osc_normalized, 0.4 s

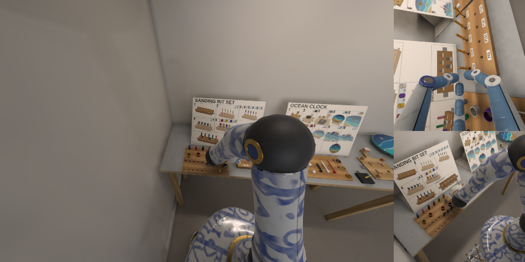R 482 118 939, 69 -40 -61, -50 35 -79, 15, tips 0 -10 143, 16 9 146, -15 9 147. Base. Camera 15 180 1541, 64 25 -72, 36 -93 0

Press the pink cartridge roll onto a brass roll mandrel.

[-0.018, 0.324, 0.027, 0.314, 0.133, -0.408, 0.70, 0.000, -0.013, 0.004, 0.000, 0.000, 0.000, 0.000, 0.000, 0.000, 0.000, 0.000, 0.000]
